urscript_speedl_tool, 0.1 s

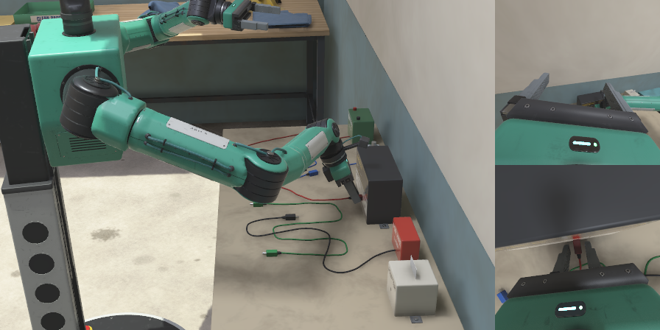R 260 945 1677, 44 90 0, 1 0 -100, 30. L 44 514 1932, 95 7 -31, -32 12 -94, 110. Camera 993, -2 45 89, 100 4 0

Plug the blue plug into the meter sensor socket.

speedl(in_tool([-0.006, -0.025, -0.130, 0.00, 0.00, 0.00]), a=5) # right
rq_move(186) # right
speedl(in_tool([-0.001, -0.001, 0.003, 0.00, 0.00, 0.00]), a=5) # left
rq_move(0) # left
